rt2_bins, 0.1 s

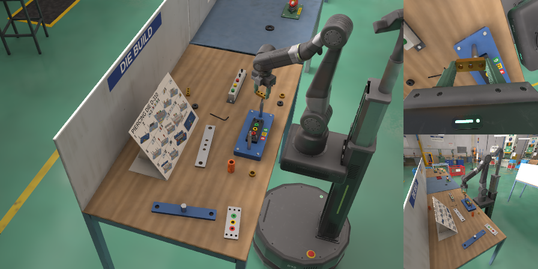R 331 -107 173, 1 0 -100, -91 41 -1, 56. Base. Camera 82 1444 1493, 24 -65 -72, -95 -32 -2

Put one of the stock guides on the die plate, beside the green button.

0 127 137 126 127 128 144 149 128 128 128
